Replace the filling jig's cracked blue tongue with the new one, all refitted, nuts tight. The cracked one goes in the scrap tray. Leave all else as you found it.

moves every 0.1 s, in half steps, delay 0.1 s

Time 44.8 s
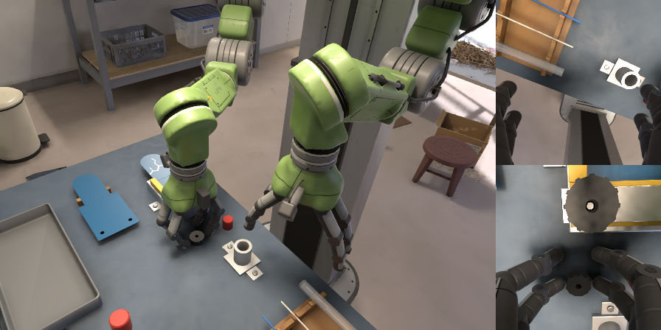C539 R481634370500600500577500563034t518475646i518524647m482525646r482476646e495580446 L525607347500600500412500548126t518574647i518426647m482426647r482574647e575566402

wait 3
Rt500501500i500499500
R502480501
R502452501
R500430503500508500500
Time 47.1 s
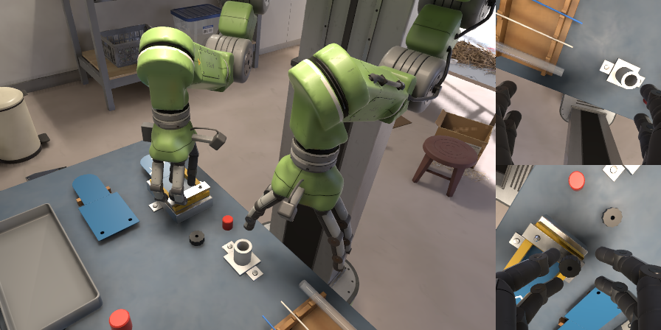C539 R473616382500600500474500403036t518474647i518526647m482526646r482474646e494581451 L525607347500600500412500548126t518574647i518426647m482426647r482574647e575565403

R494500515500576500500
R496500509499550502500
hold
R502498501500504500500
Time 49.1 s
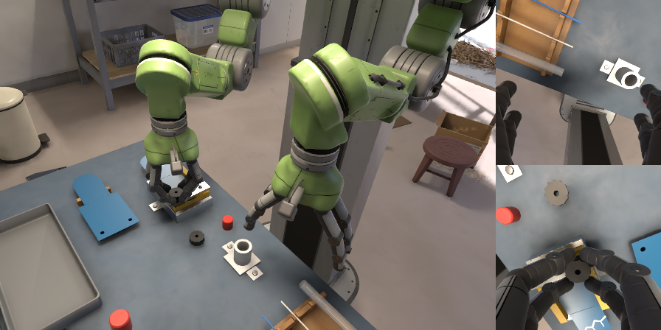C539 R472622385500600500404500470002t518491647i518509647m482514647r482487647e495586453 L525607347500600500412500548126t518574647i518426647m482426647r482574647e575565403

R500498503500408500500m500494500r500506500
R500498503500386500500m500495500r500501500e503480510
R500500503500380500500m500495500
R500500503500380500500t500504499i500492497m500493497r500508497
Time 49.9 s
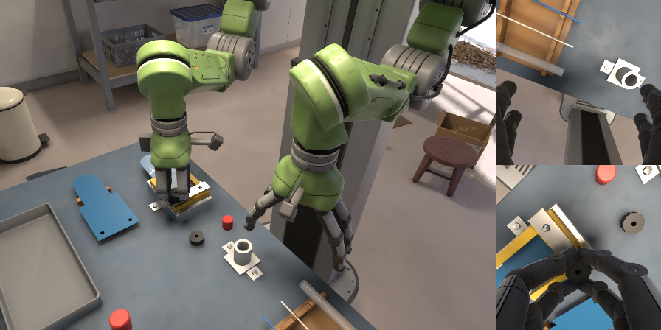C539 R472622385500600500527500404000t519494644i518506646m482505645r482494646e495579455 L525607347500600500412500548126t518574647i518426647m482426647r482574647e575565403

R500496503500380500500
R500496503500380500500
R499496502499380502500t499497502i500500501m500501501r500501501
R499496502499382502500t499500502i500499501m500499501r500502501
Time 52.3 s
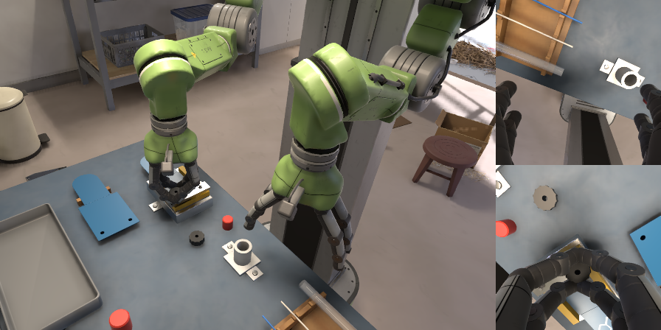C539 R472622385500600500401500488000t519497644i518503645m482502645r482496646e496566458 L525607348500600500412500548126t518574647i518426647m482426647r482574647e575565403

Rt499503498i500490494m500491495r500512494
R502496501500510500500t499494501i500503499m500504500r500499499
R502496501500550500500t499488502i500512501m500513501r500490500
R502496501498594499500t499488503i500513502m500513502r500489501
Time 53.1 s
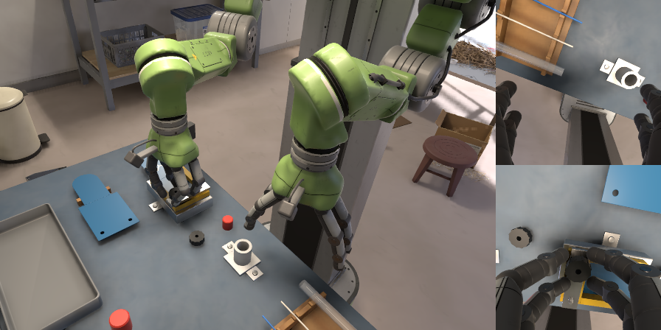C539 R472622385500600500438500578018t518483647i518517647m482517647r482482646e496571457 L525607347500600500412500548126t518574647i518426647m482426647r482574647e575565403

R502500501500622500500
R502500501500622500500i500499500r500502500
R502498501500622500500
R500498503500622500500
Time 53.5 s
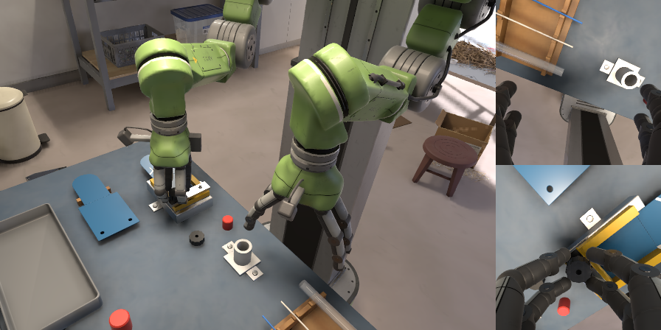C539 R472622385500600500511500599015t518485647i518516647m482516647r482484646e496574457 L525607347500600500412500548126t518574647i518426647m482426647r482574647e575565403

R500500503500622500500
R502500501500622500500
R502498501500622500500
R502498501500622500500
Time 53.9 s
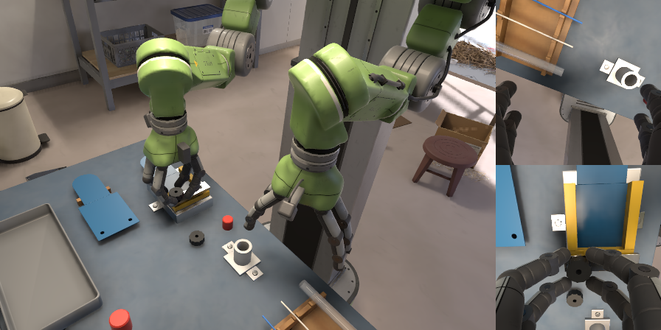C539 R472621385500600500584500554015t518485647i518516647m482516647r482484646e495578456 L525607347500600500412500548126t518574647i518426647m482426647r482574647e575565403

R499500502500622500500
R500500500500622500500e498508496
R502498501500622500500
R503498502500622500500e500500500
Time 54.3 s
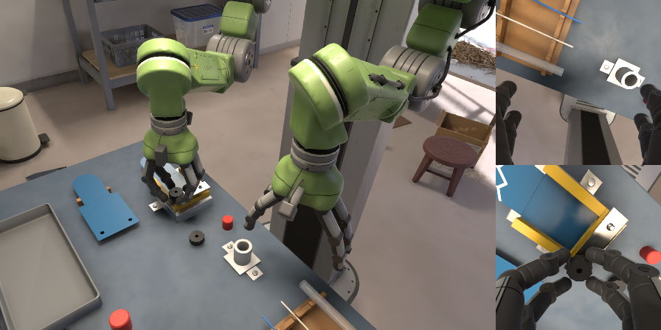C539 R472621385500600500595500469015t518485647i518516647m482516647r482484646e495582455 L525607347500600500412500548126t518574647i518426647m482426647r482574647e575565403

R500500503500622500500
R500500503498622499500e500502500
R499498502498622499500e500500503
R500498503500620500500e500498500
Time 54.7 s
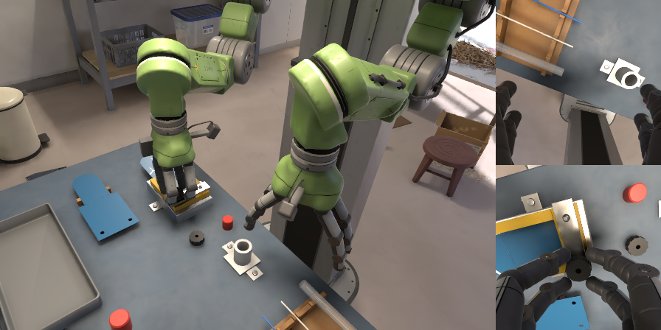C539 R472621385500600500535500406015t518485647i518516647m482516647r482484646e495582454 L525607347500600500412500548126t518574647i518426647m482426647r482574647e575565403

R502500501500622500500e500500500
R502500501500622500500e502500501
R502498501500622500500
R500498503499622502500
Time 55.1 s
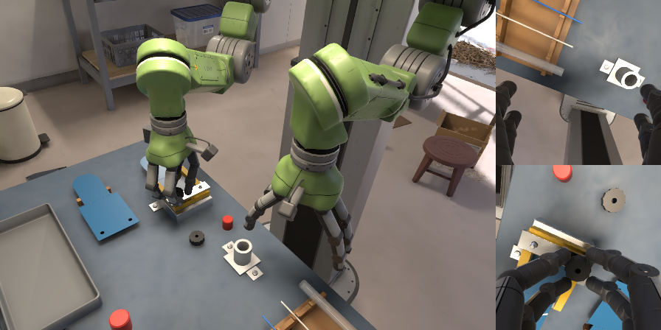C539 R472621385500600500440500420015t518485647i518516647m482516647r482484646e495583454 L525607348500600500412500548126t518574647i518426647m482426647r482574647e575565403

R502498501499622502500
R502498501498614499500
R502498501498572499500
R499498502500528500500
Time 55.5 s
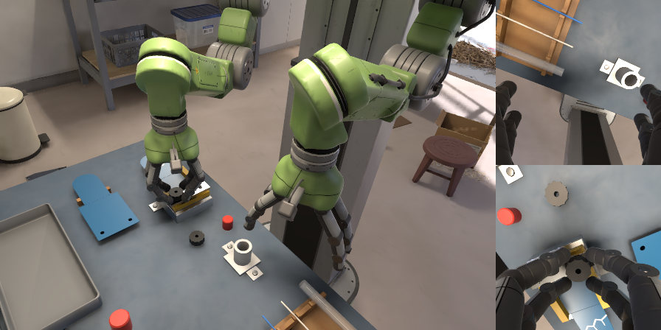C539 R472621385500600500402500482015t518485647i518516647m482516647r482484646e495586453 L525607347500600500412500548126t518574647i518426647m482426647r482574647e575565403

hold
R500500503
hold
hold
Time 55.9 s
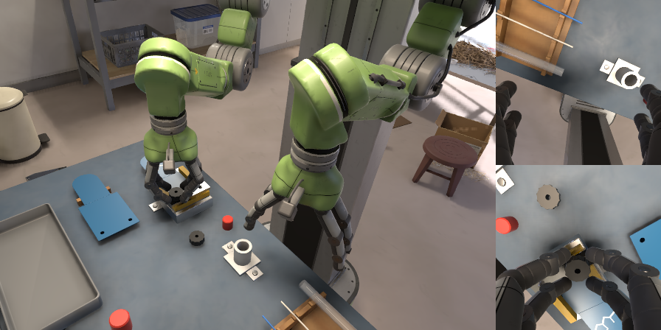C539 R472621385500600500401500484015t518485647i518516647m482516647r482484646e495586453 L525607347500600500412500548126t518574647i518426647m482426647r482574647e575565403

R502498501500498500500t500503500i500497500m500497500r500502500
Rt500506500i500495500m500495500r500504500
R500498503500498500500i500495500m500495500r500504500
R500500503500498500500t500506500i500495500m500495500r500504500
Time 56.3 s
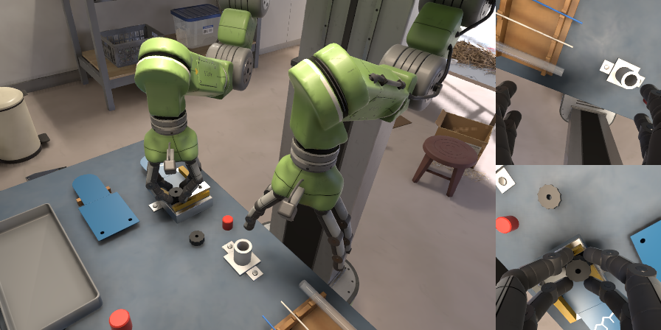C539 R472621385500600500401500483008t518489647i518513647m482513647r482487646e495586453 L525607347500600500412500548126t518574647i518426647m482426647r482574647e575565403

R500500503500498500500t500506500i500495500m500495500r500504500
R500498500500490500500i500495500m500495500r500504500
R499498502500448500500t500504499i500495500m500494500r500505500
R500500503500404500500i500499499m500498499r500501500
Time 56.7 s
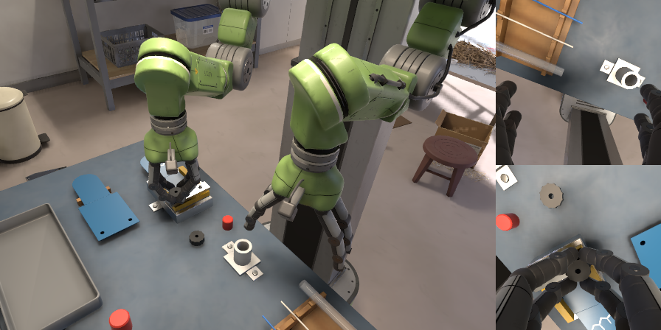C539 R472621385500600500403500476000t519493648i518508647m482508647r482490647e495586453 L525607347500600500412500548126t518574647i518426647m482426647r482574647e575565403

R502500501500384500500t500507497i500492496m500492496r500508497
R502498501500380500500t499512494i500484492m500485492r500515493
R500498503500378500500t499515492i500479489m500481489r500519489
R500498503500378500500r500518490
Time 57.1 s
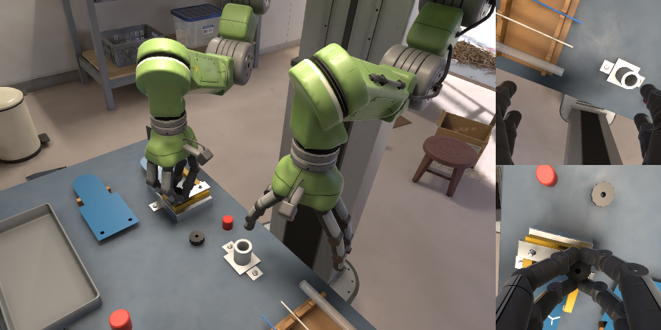C539 R472621385500600500453500412000t519496647i518507647m482504646r482492646e495583454 L525607347500600500412500548126t518574647i518426647m482426647r482574647e575565403

R500498503500378500500m500483491r500518491
R500498503500378500500
R500498503500378500500
R500498503500378500500r500518491
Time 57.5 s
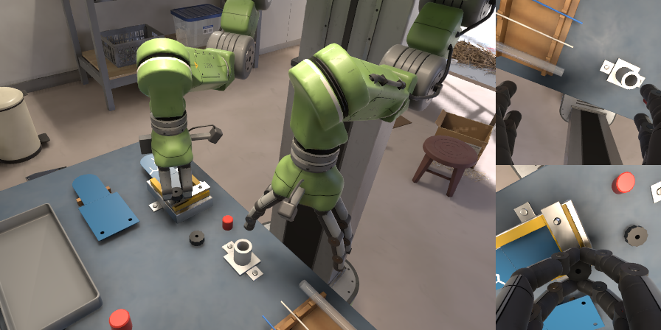C539 R472621385500600500539500408000t519496646i518507646m482504645r482493646e495580455 L525607347500600500412500548126t518574647i518426647m482426647r482574647e575565403

R499496502500378500500
R499496502500378500500
R500498503500378500500
R499498502500378500500
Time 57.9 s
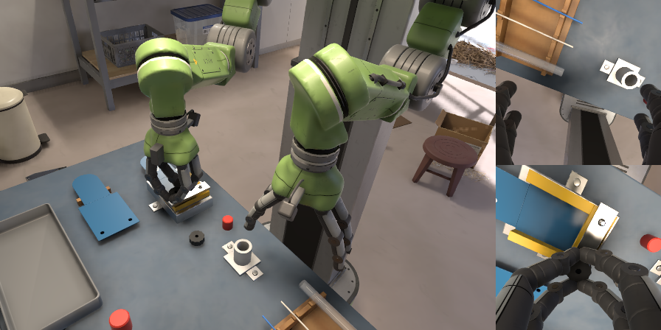C539 R472621385500600500596500472000t519496646i518507646m482504645r482493646e495576456 L525607347500600500412500548126t518574647i518426647m482426647r482574647e575565403

R499496502500378500500
R500496503500378500500
R500498503499378502500
R499498502500378500500
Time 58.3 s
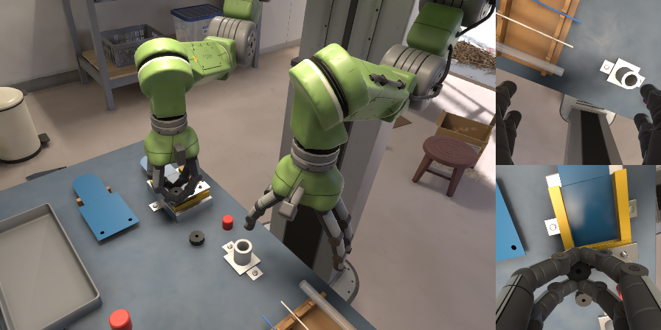C539 R472621385500600501582500557000t519496646i518507646m482504645r482493646e496572456 L525607347500600500412500548126t518574647i518426647m482426647r482574647e575565403

R499496502500378500500
R499496502500378500500
R499498502500378500500
R499498502500378500500
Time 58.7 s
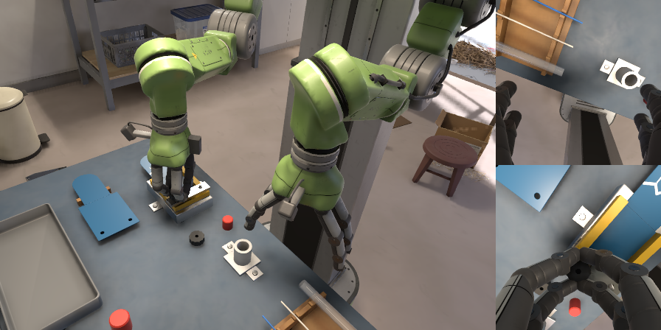C539 R472621385500600501508499600000t519496646i518507646m482504645r482493646e496568457 L525607347500600500412500548126t518574647i518426647m482426647r482574647e575565403

R499496502500380500500e500494503
R499496502498378499500e500504503
R500498500498378499500
R500498500500378500500e500498500
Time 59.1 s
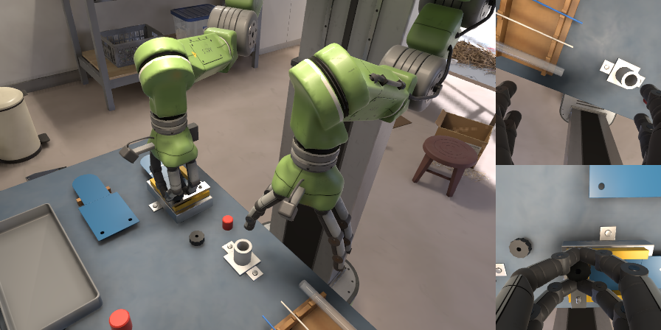C539 R472621385500600500420500561000t519496646i518507646m482504645r482493646e496567458 L525607347500600500412500548126t518574647i518426647m482426647r482574647e575565403

R500496500500378500500
R500496500500386500500
R500498500500428500500
hold
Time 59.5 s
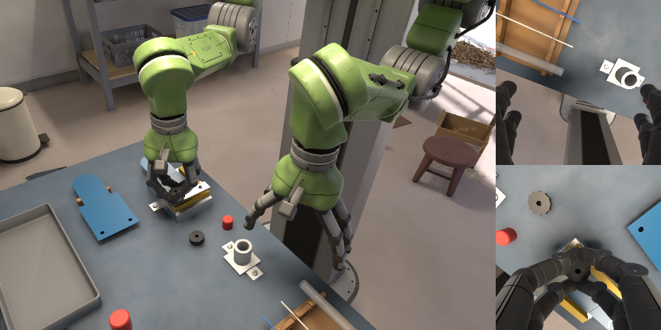C539 R472621385500600500400500494000t519496646i518507646m482504645r482493646e496565458 L525607348500600500412500548126t518574647i518426647m482426647r482574647e575565403

hold
hold
Rt500511494i500482491m500486492r500516492
R500496503500508500500t500502497i500492496m500496497r500506496
R502496501499550502500t500492500i500504500m500507501r500496500
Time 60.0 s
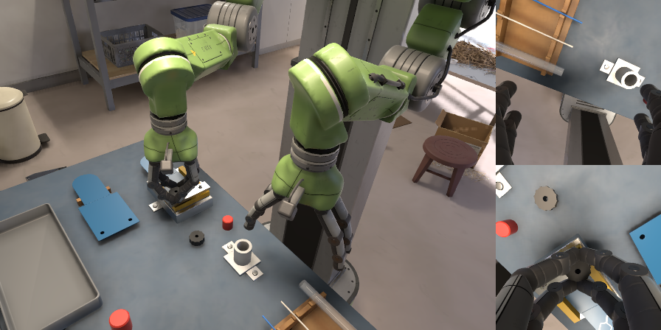C539 R472621385500600500401500489000t519496646i518507646m482504645r482493646e496565458 L525607348500600500412500548126t518574647i518426647m482426647r482574647e575565403

R502498501499596502500t499489500i500509500m500511501r500492500
R502498501498618499500i500509501m500510501r500492501
R502500501498622499500m500508501r500493502
R502500501500622500500m500503500r500497501
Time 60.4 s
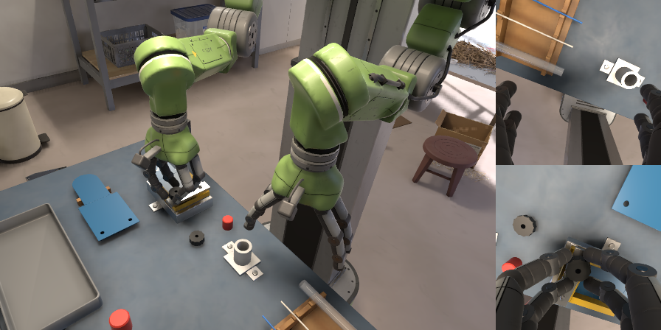C539 R472621385500600499416500554013t518485646i518514646m482514646r482486646e496567458 L525607348500600500412500548126t518574647i518426647m482426647r482574647e575565403

R500500503500622500500
R500500503500622500500r500501500
R502498501500620500500
R502498501500622500500
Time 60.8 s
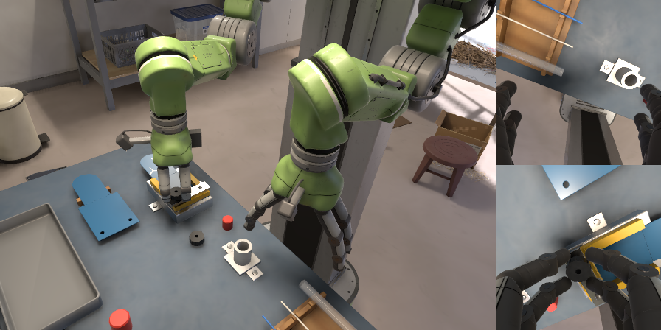C539 R472621385500600500489500599015t518484646i518515647m482516646r482484647e496572457 L525607347500600500412500548126t518574647i518426647m482426647r482574647e575565403

R502500501500622500500
R500500503500622500500
R500500503500622500500
R500498500500622500500
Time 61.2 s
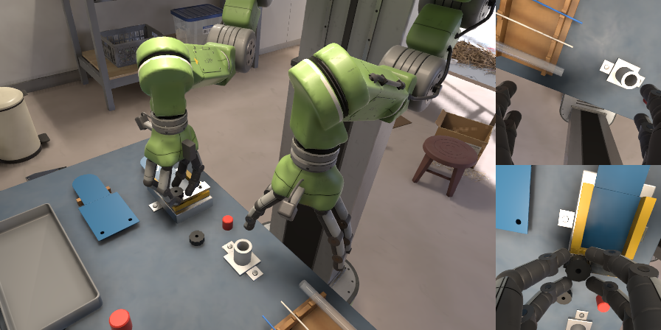C539 R472621385500600500570500572015t518484646i518515647m482516646r482485647e496576456 L525607347500600500412500548126t518574647i518426647m482426647r482574647e575565403

R500498500500622500500
R502500501500622500500
R502500501500622500500
R500498503500622500500e500504500
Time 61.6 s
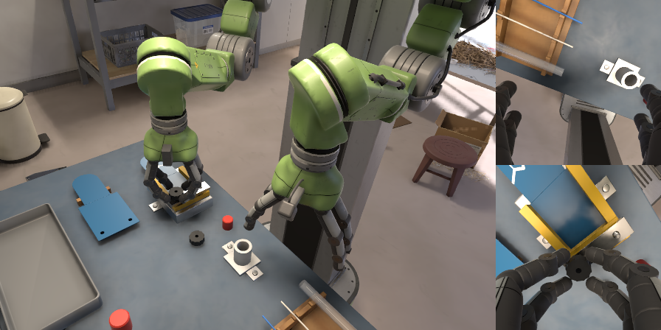C539 R472621385500600500598500479015t518484646i518515647m482516646r482485647e495581454 L525607347500600500412500548126t518574647i518426647m482426647r482574647e575565403

R500498503500622500500
R502500501500622500500e500500503
R502500501499622502500e500498503
R500498503499622502500e500498503
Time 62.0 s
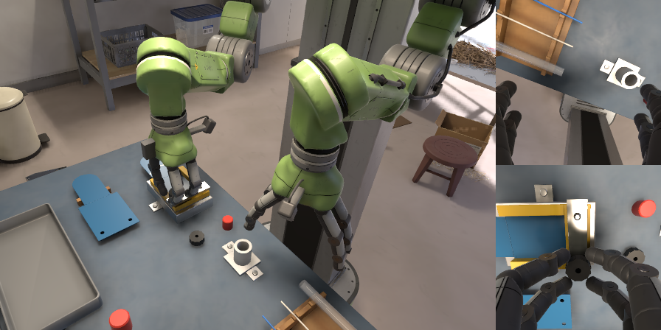C539 R472621385500600500555500417015t518484646i518515647m482516646r482485647e495582454 L525607348500600500412500548126t518574647i518426647m482426647r482574647e575565403

R500500503498622499500e499502502
R500498500498622499500e500502500
R500498500500622500500e500500500
R502498501500622500500
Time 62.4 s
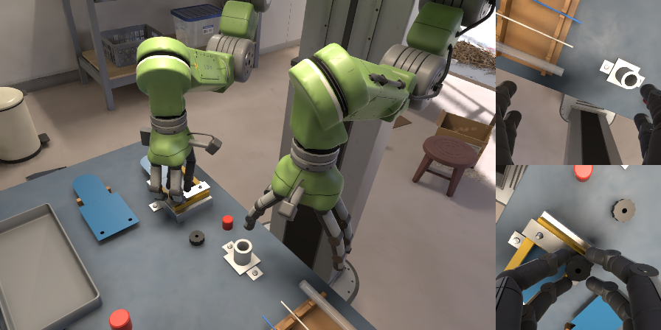C539 R472621385500600500470500405015t518484646i518515647m482516646r482485647e495581454 L525607347500600500412500548126t518574647i518426647m482426647r482574647e575565403

R500500503500622500500
R500500503499622502500
R502498501499614502500
R502498501500572500500
